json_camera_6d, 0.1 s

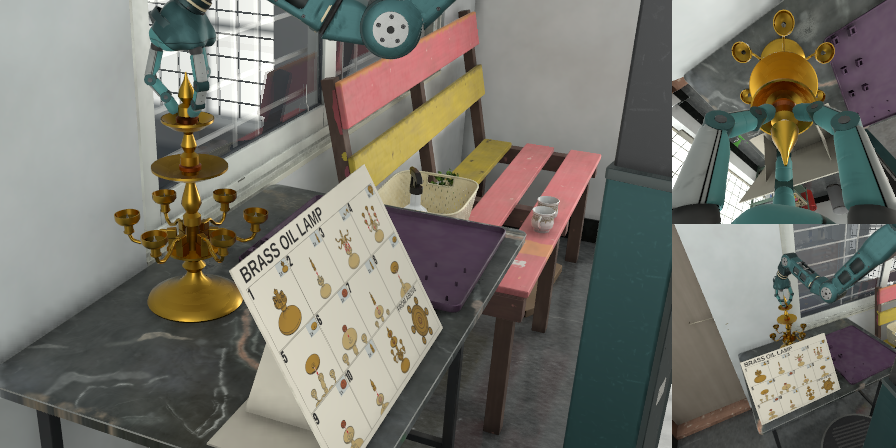R -234 -187 1349, -2 91 40, 99 -3 11, 23, tips 0 -19 152, 17 10 152, -18 10 152. Base. Camera 718, 3 -92 -40
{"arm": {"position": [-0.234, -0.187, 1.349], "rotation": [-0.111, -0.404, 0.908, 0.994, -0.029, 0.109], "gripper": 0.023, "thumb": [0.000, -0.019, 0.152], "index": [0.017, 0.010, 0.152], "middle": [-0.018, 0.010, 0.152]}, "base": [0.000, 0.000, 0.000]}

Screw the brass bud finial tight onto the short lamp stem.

{"arm": {"position": [-0.234, -0.189, 1.347], "rotation": [-0.116, -0.404, 0.908, 0.993, -0.031, 0.113], "gripper": 0.011, "thumb": [0.000, -0.020, 0.152], "index": [0.017, 0.010, 0.152], "middle": [-0.018, 0.010, 0.152]}, "base": [0.000, 0.000, 0.000]}
